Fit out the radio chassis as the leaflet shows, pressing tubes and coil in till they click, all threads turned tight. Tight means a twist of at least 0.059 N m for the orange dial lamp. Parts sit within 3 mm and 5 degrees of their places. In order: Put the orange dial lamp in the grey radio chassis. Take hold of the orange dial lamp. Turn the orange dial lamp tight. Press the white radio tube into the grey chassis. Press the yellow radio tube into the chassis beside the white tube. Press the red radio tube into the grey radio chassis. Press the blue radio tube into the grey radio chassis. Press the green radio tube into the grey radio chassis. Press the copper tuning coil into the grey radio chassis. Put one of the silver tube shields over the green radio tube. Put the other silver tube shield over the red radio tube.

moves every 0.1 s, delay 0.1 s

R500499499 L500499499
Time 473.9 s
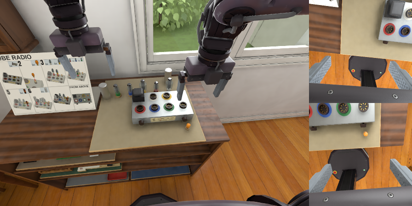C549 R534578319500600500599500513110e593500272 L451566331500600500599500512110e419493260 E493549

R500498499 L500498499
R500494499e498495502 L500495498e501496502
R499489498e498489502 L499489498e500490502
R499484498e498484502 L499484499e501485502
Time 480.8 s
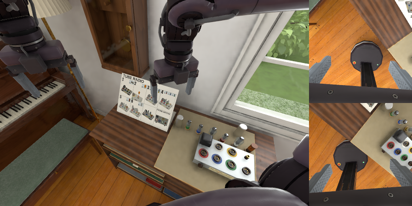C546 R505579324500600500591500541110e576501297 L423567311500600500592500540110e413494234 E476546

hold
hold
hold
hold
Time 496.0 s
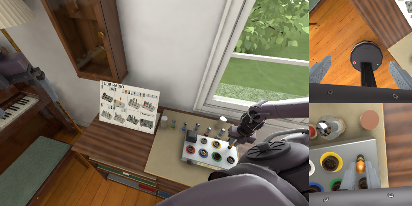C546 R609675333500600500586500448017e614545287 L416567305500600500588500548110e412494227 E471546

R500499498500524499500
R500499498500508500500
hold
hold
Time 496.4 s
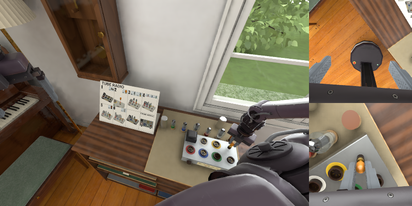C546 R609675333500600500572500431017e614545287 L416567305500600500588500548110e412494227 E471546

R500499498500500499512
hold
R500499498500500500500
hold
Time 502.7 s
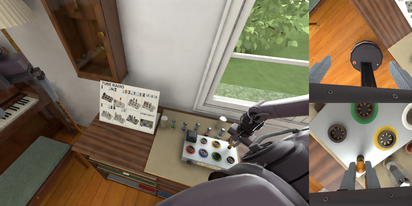C546 R608675333499600500463500593017e612543290 L416567305500600500588500548110e412494228 E471546

R501499499500554499500
R501499499500554499500
R501499499500554499500
R501499499500554500500
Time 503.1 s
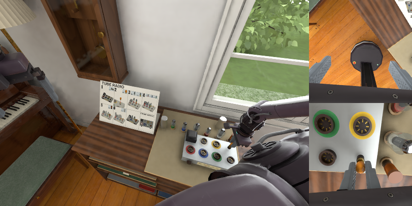C546 R608675333500600500534500594017e613544289 L416567305500600500588500548110e412494227 E471546

R501498498500554500500
R501498498500554499500
R501498498500554500500
R501498498500554500500
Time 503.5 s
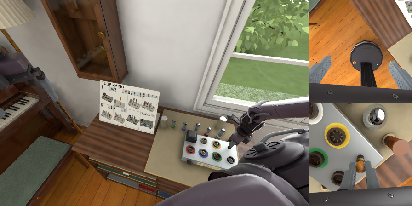C546 R608675333500600500592500539017e613544288 L416567305500600500588500548110e412494227 E471546

R500498498500554500500
R500498498500554500500
R500498498500553500500e502507498
R500498498500548500500
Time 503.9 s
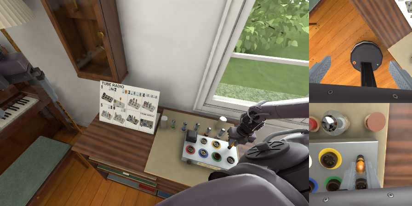C546 R608676333500600500591500459017e614545287 L416567305500600500588500548110e412494227 E471546

R500498498500540500500
R500498498500524500500
hold
hold
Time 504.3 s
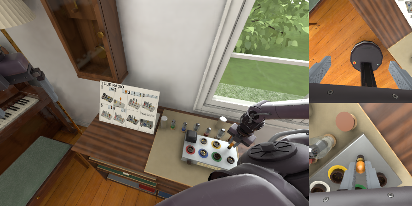C546 R608676333500600500561500421017e614546287 L416567305500600500588500548110e412494227 E471546

hold
hold
hold
R500497498
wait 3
R500497498500500500511
hold
hold
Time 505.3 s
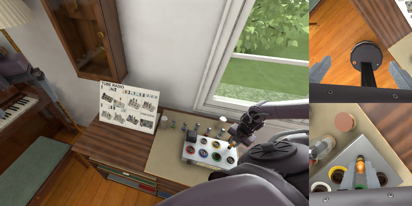C546 R608676332500600500561500421017e614546286 L416567305500600500588500548110e411494227 E471546

hold
hold
hold
hold
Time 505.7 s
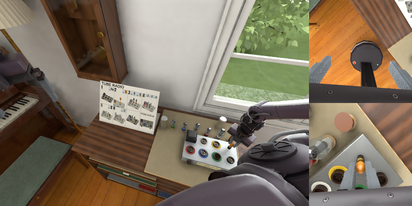C546 R609675332500600500561500421028e614546286 L416567305500600500588500548110e412494227 E471546

hold
R499500499500491500500
R499500500500475500500
R499499499500460500500
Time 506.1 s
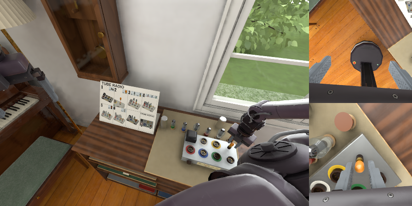C546 R609675333500600500574500433028e614546287 L416568305500600500588500548110e412494227 E471546

R499499499500451500500
R499499498500447500500
R499499498500446500500
R500499498500446500500
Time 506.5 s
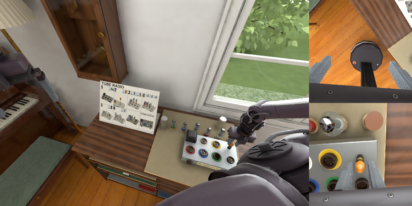C546 R608675332500600500600500495028e613545288 L416568305500600500588500548110e412494227 E471546

R500499499500447500500
R500499499500446500500
R500499499500446500500
R500498499500446500500
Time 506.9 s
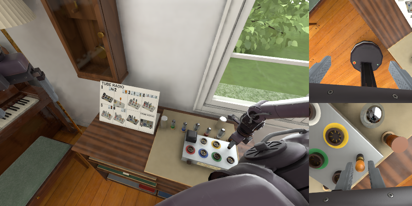C546 R609676332500600500572500570028e613544289 L416567305500600500588500548110e412494227 E471546

R500498499500446500500
R499499499500446501500
R499499499500447500500
R500499498500446500500
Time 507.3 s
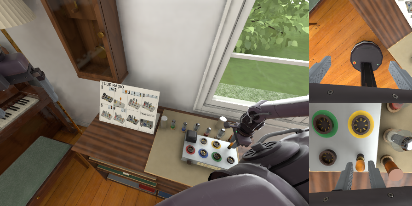C546 R608675333500600500488500599028e612543290 L416567305500600500588500548110e412494227 E471546

R500499498500446500500
R500499499501446500500e500501500
R500499499501446500500
R500499499500446500500
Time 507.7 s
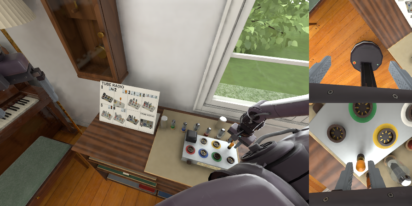C546 R609675333500600500419500558028e612542290 L416567305500600500588500548110e412494227 E471546

R500499498500446500500
R499499498500446500500
R499499499500446500500
R499499499500446500500
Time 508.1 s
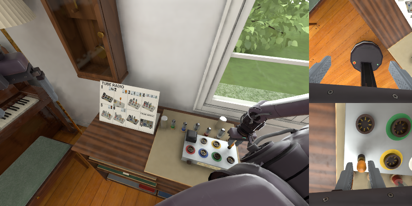C546 R609675333500600500401500489028e611541292 L416567305500600500588500548110e412494227 E471546

R500499498500446500500
R500499498500447500500
R499499499500446500500
R500498499500446500500
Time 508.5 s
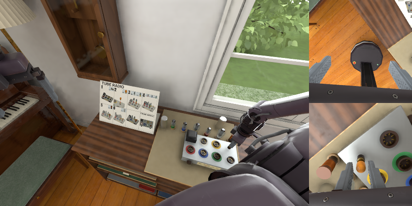C546 R609675332500600500440500420028e609540294 L416567305500600500588500548110e412494227 E471546

R500498499500446500500
R500499499500449500500
R499499498500455500500
R499499498500468500500e500502501
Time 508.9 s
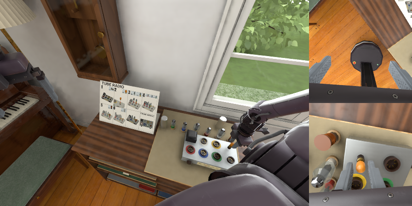C546 R609675333500600500515500401028e608538296 L416567305500600500588500548110e412494227 E471546

R499499499500485500500
R500499499
hold
hold
